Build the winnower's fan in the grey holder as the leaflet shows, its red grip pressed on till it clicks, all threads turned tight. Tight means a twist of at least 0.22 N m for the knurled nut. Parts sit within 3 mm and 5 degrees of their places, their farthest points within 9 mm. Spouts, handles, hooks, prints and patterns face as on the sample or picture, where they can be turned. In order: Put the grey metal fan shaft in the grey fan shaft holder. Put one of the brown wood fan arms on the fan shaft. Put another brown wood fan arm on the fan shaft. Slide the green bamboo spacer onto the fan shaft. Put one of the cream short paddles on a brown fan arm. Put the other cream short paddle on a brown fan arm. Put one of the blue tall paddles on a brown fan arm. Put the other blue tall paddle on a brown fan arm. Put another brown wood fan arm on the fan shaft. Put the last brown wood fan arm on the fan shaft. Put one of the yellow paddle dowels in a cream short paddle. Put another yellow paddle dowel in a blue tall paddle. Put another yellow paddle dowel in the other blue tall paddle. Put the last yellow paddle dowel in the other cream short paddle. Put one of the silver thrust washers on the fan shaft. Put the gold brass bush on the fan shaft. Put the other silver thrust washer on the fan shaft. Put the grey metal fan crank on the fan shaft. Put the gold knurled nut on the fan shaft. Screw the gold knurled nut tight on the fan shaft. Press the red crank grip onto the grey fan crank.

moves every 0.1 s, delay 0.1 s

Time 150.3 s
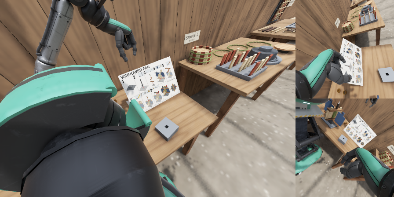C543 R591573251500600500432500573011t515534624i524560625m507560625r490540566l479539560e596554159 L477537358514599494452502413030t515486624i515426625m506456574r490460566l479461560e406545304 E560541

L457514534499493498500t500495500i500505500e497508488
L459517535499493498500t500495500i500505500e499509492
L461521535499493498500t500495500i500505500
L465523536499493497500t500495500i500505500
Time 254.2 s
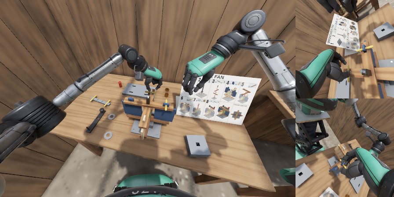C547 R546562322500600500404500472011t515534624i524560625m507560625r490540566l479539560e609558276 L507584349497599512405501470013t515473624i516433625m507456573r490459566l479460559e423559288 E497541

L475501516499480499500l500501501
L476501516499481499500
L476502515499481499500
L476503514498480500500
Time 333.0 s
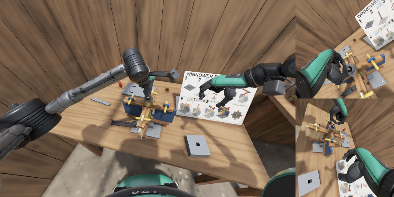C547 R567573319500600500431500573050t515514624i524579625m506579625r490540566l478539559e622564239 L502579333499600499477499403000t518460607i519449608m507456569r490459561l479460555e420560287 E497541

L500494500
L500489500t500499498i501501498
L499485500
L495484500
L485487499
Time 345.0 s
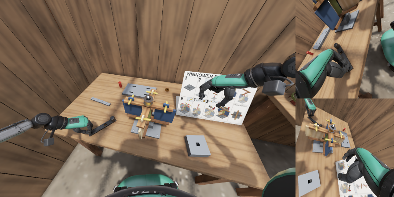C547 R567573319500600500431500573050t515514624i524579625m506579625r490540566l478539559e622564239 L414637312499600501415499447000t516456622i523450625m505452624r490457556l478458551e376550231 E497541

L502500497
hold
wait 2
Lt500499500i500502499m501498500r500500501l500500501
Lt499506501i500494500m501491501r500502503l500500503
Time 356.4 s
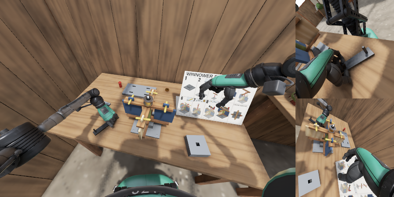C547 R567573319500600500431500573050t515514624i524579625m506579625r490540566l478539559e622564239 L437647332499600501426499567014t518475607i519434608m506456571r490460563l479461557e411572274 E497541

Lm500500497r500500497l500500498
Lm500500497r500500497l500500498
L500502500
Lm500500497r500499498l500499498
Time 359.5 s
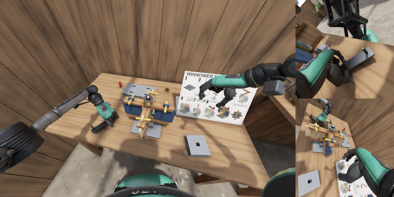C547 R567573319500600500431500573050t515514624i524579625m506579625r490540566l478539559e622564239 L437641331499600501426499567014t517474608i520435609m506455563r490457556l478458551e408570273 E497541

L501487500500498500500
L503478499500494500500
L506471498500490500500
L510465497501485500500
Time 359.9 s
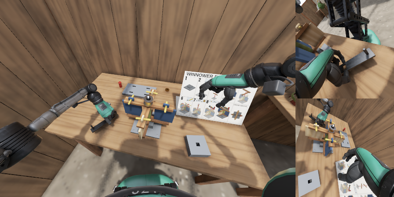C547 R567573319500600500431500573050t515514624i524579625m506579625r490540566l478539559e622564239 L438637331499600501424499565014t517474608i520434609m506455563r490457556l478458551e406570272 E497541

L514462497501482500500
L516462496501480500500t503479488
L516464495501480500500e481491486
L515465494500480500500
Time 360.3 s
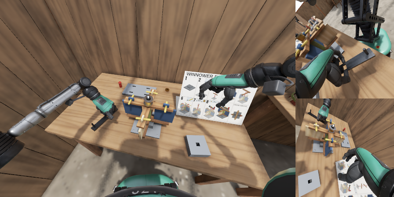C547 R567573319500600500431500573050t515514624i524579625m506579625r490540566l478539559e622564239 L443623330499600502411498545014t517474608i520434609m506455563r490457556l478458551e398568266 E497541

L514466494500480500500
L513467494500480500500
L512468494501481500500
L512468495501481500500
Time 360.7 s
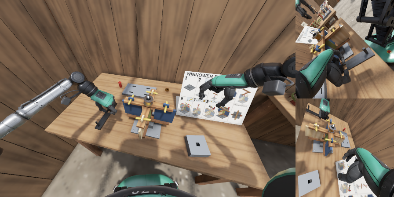C547 R567573319500600500431500573050t515514624i524579625m506579625r490540566l478539559e622564239 L449609328498600502402497518014t518474608i520434609m506455563r490457556l478458551e392564261 E497541

L512468495500480501500
L512468496500480501500
L513469497500480501500
L515470498500480500500
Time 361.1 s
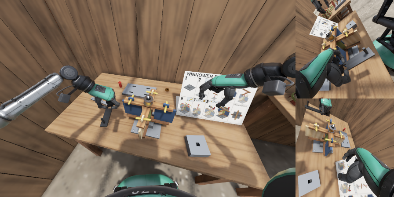C547 R567573319500600500431500573050t515514624i524579625m506579625r490540566l478539559e622564239 L454597326496600502401496490014t518474608i520434609m506455563r490457556l478458551e388561257 E497541

L517472499500480500500t503479488
L520473500500481500500
L522475501500481501500
L524477502500480501500
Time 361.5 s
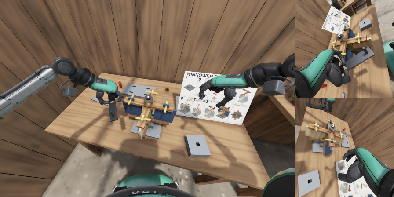C547 R567573319500600500431500573050t515514624i524579625m506579625r490540566l478539559e622564239 L461586326495600501407496463014t518474608i520435609m506455563r490457556l478458551e387558259 E497541

L526479503500480501500
L529481504500480501500
L531483505500480501500
L532486505500480500500
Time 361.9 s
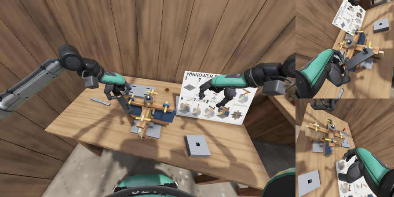C547 R567573319500600500431500573050t515514624i524579625m506579625r490540566l478539559e622564239 L471578327493600500421494439014t518474608i520434609m506455563r490457556l478458551e392557267 E497541

L533487505500481500500
L535489506500481501500
L537491507500480501500
L538495507500481501500t504479488
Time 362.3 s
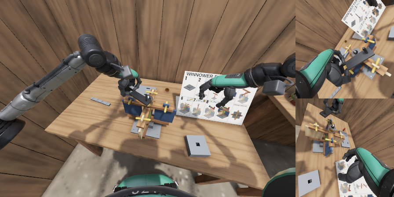C547 R567573319500600500431500573050t515514624i524579625m506579625r490540566l478539559e622564239 L484573330493600497440494420014t518474608i520434609m506455563r490457556l478458551e404557278 E497541

L537499506500482500500
L531506505500485500500e531497517
L522510504500489500500
L511511502500493500500
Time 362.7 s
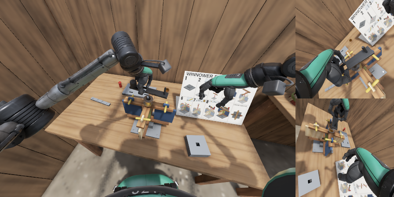C547 R567573319500600500431500573050t515514624i524579625m506579625r490540566l478539559e622564239 L499574332493600495462493408014t519474608i520435609m506455563r490457556l478458551e418556288 E497541

L504509500
L500506499
hold
hold
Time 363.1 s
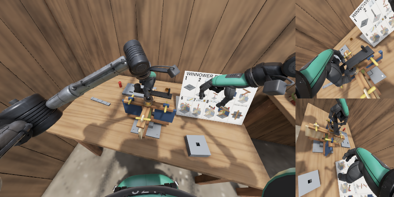C547 R567573319500600500431500573050t515514624i524579625m506579625r490540566l478539559e622564239 L502578333493600494468493405014t520474608i520435609m506455563r490457556l478458551e422557288 E497541

L500499500
hold
hold
hold
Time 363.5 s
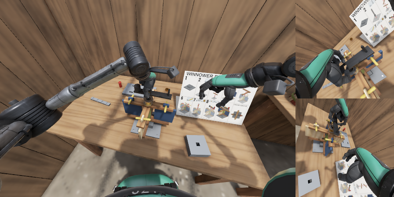C547 R567573319500600500431500573050t515514624i524579625m506579625r490540566l478539559e622564239 L502578333493600495468493406014t520474608i520435609m506455563r490457556l478458551e421557288 E497541

L500499499501499501500
L499500499503498501500
L499502499505497501500
L498505499505496501500
L499510499504497501500
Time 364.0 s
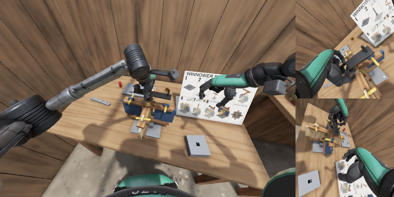C547 R567573319500600500431500573050t515514624i524579625m506579625r490540566l478539559e622564239 L501579333492600498470496405014t520474608i520435609m506455563r490457556l478458551e421558288 E497541

L499513499
L500512499
L500509500
L500507500
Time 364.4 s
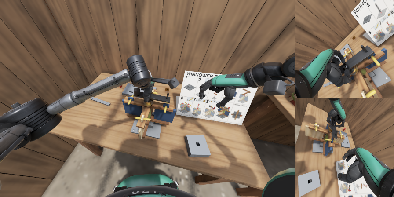C547 R567573319500600500431500573050t515514624i524579625m506579625r490540566l478539559e622564239 L501584333491600501473499404014t520474608i520435609m506455563r490457556l478458551e420560287 E497541

L500504500
L500502500
hold
hold
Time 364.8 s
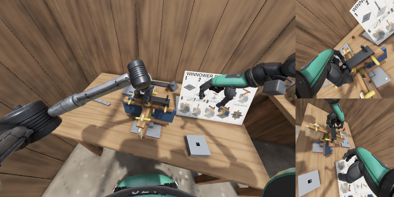C547 R567573319500600500431500573050t515514624i524579625m506579625r490540566l478539559e622564239 L501587333491600501473499404014t520474608i520435609m506455563r490457556l478458551e420561286 E497541

L500500500t501488495i500511495
L500501500t499500500i500501500
L500500499t500501500i500499500
Lt500502500i501498500
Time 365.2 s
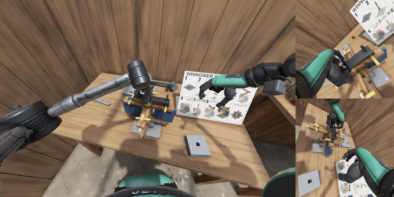C547 R567573319500600500431500573050t515514624i524579625m506579625r490540566l478539559e622564239 L501587333492600501473499404015t520474608i520435609m506455563r490457556l478458551e420561286 E497541

L504499499t500503500i500497500
L510499498t500503500i500497500
L516500496500499498500t498507500i498492499m500501504r500500503l500501503
L519502495499497496500t497505499i497492499m500502507r500501504
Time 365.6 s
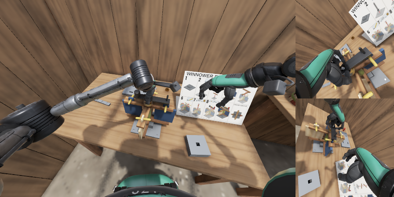C547 R567573319500600500431500573050t515514624i524579625m506579625r490540566l478539559e622564239 L504587333492600501473499404020t520478608i520431609m506455563r490457556l478458551e422561287 E497541

L520503494499497495500i497495499m500502507r500502507l501502506
L518503495500497495500m500500506l500501504
L513502498500498496500t499500499m500499505r500500503l500500503
L507501501r500500502l500500502
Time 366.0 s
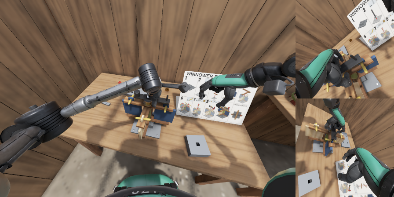C547 R567573319500600500431500573050t515514624i524579625m506579625r490540566l478539559e622564239 L512588331498600500477500403027t517482607i517424608m506457572r490459563l478460557e427564288 E497541

L503500504r500500502
L502500504
L501500503r500500502l501500501
L501500503
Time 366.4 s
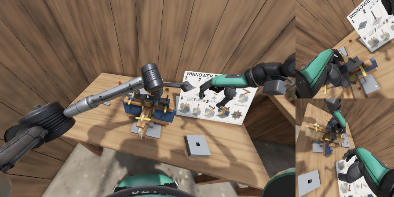C547 R567573319500600500431500573050t515514624i524579625m506579625r490540566l478539559e622564239 L513588332499600500477500403027t516482606i517424608m506456574r490459565l478461558e429564288 E497541

Lt501499500
L500499502
Lt500499500
L499500500
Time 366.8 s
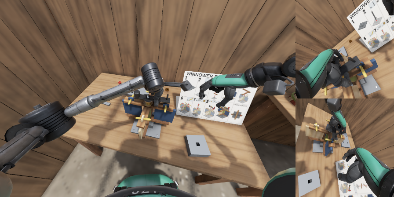C547 R567573319500600500431500573050t515514624i524579625m506579625r490540566l478539559e622564239 L513588333499600500477500403027t517482607i517424608m506456574r490459566l479460559e429564288 E497541

L500500499
hold
Lt499499500
hold
L500499500
L499495499e498495501
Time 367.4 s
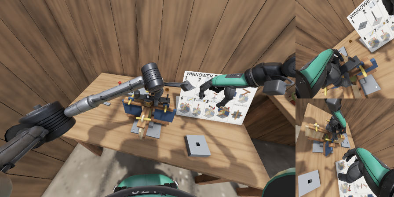C547 R567573319500600500431500573050t515514624i524579625m506579625r490540566l478539559e622564239 L513588332499600500477500403027t516482607i517424608m506456574r490459566l479460559e429564288 E497541

L499490498
L499482496
L498476494t500501500
L494474495
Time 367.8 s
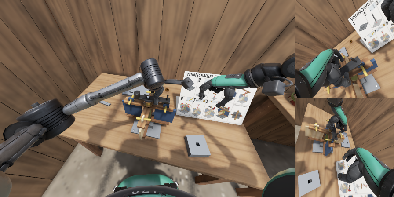C547 R567573319500600500431500573050t515514624i524579625m506579625r490540566l478539559e622564239 L513584332499600500477500403026t516481607i517424608m506456574r490459566l479460559e429562289 E497541

L488476495
L476479495
L465480494
L456484493e463495488
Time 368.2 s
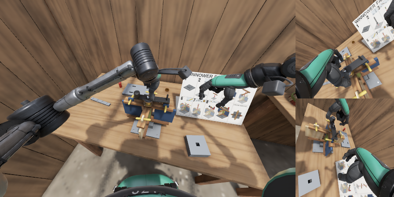C547 R567573319500600500431500573050t515514624i524579625m506579625r490540566l478539559e622564239 L506574329499600500477500403027t516482607i517424608m506456574r490459566l479460559e426559289 E497541

L452487490e459496483
L450492486e457498477
L451496484e457499472
L452500483
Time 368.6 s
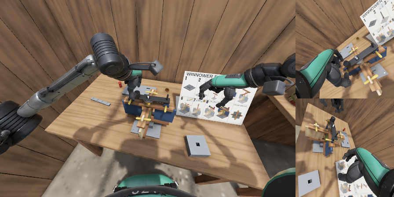C547 R567573319500600500431500573050t515514624i524579625m506579625r490540566l478539559e622564239 L487569325500600501477500403027t516482607i517424608m506456574r490459566l479460559e410558282 E497541

L453503484
L459503487
L467501491
L477499495
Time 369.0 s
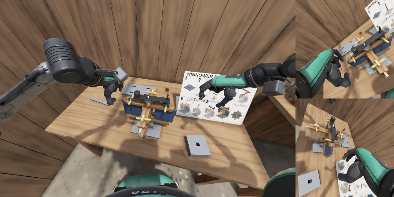C547 R567573319500600500431500573050t515514624i524579625m506579625r490540566l478539559e622564239 L469570318499600500477500403027t516482607i517424608m506456574r490459566l479460559e393557268 E497541

L486498497
L494499499
hold
hold
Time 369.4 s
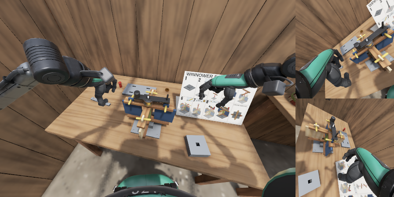C547 R567573319500600500431500573050t515514624i524579625m506579625r490540566l478539559e622564239 L464570317499600500477500403027t516482607i517424608m506456574r490459566l479460559e388555261 E497541

hold
B500500498
B499502493
B498504485
B498507476
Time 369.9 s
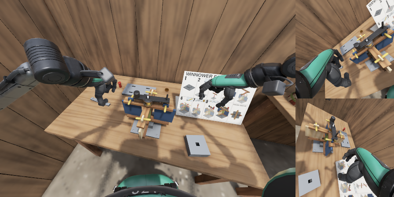C547 R567573319500600500431500573050t515514624i524579625m506579625r490540566l478539559e622564239 L464570317499600500477500403027t516482607i517424608m506456574r490459566l479460559e387555261 E497541

B497508468
B496511460
B495512453
L500499499 B495515446
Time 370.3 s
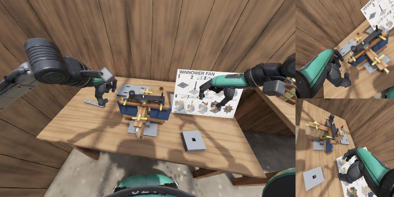C547 R567573319500600500431500573050t515514624i524579625m506579625r490540566l478539559e622564239 L464570317499600500477500403027t516482607i517424608m506456574r490459566l479460559e388555261 E497541

B495516440
B494518434
B494519428
B493520423
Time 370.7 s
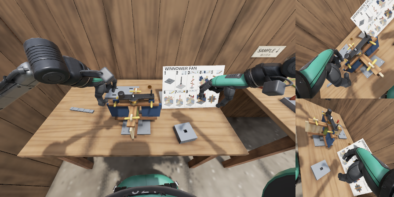C547 R567573319500600500431500573050t515514624i524579625m506579625r490540566l478539559e622564239 L464570317499600500477500403027t516482607i517424608m506456574r490459566l479460559e388555262 E497541

B493521419
B492522417
B493524414
B493524412
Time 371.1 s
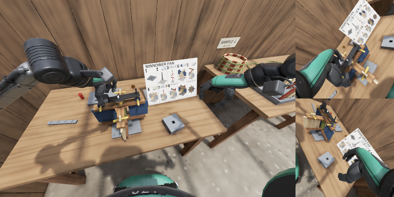C547 R567573319500600500431500573050t515514624i524579625m506579625r490540566l478539559e622564239 L464570317499600500477500403027t516482607i517424608m506456574r490459566l479460559e387555262 E497541

B493524411
B492523412
B492523413
B492523414
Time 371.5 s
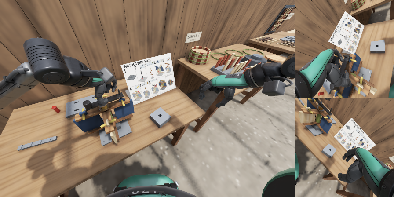C547 R567573319500600500431500573050t515514624i524579625m506579625r490540566l478539559e622564239 L464570317499600500477500403027t516482607i517424608m506456574r490459566l479460559e388555261 E497541

B493523416
B493522420
B494520424
B494519429
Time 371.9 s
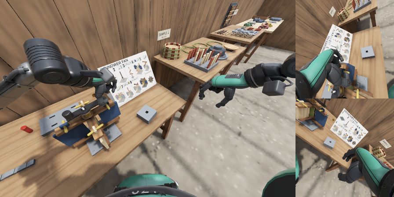C546 R567573319500600500431499573050t515514624i524579625m506579625r490540566l478539559e622564239 L464570317499600500477500403027t516482607i517424608m506456574r490459566l479460559e388555262 E497541

B494518433
B494516440
B495514446
B496512453
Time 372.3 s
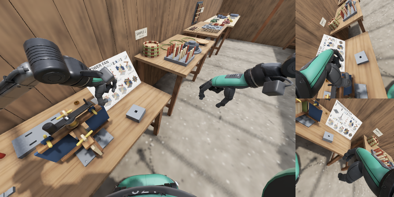C547 R567573319500600500431500573050t515514624i524579625m506579625r490540566l478539559e622564239 L464570317499600500477500403027t516482607i517424608m506456574r490459566l479460559e388555262 E497541

B496510460
B497508469
B497506477
B498504485
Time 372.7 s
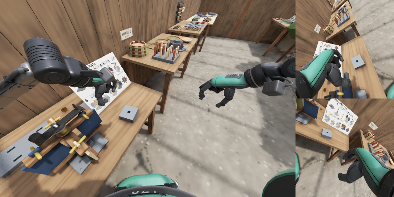C547 R567573319500600500431500573050t515514624i524579625m506579625r490540566l478539559e622564239 L464570317499600500477500403027t516482607i517424608m506456574r490459566l479460559e388555261 E497541

hold
hold
hold
hold
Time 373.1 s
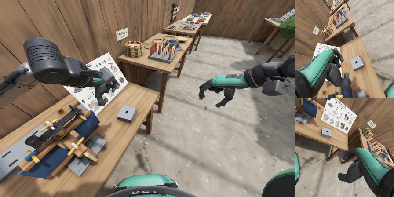C546 R567573319500600500431500573050t515514624i524579625m506579625r490540566l478539559e622564239 L464570317499600500477500403027t516482607i517424608m506456574r490459566l479460559e388555262 E497541

hold
hold
Lt500500501i500499502m500500501
Lt501503507i500494509m499500510
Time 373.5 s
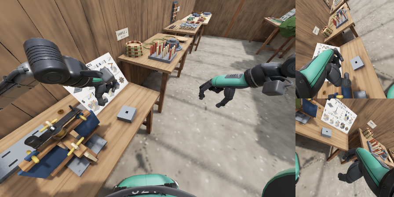C547 R567573319500600500431500573050t515514624i524579625m506579625r490540566l478539559e622564239 L464570317499600500477500403027t516482607i517424608m506456574r490459566l479460559e388555262 E497541

Lt502513515i502483516m499491530
Lt502523515i503479513m499464545
Lt499525508i506482506m501442537
Lt500517501i503488500m501456519
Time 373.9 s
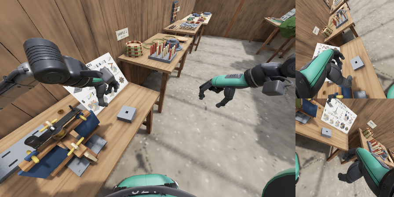C547 R567573319500600500431500573050t515514624i524579625m506579625r490540566l478539559e622564239 L464570317499600500477500403055t518495622i518406624m505446607r490459566l479460559e388555261 E497541

Lt498507499i504494499m501473502
Lm500488500
Lt498501500i502499500
Lm500497500
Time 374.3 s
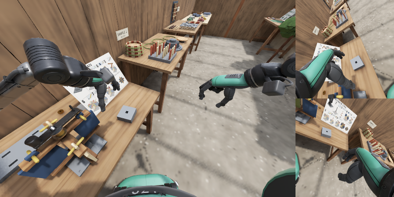C547 R567573319500600500431500573050t515514624i524579625m506579625r490540566l478539559e622564239 L464570317499600500477500403096t516511623i523395624m506397625r490459566l479460559e388555262 E497541

hold
hold
L495501502t500495501i500509501m500505500
L489502504t500490501i500514501m500510500
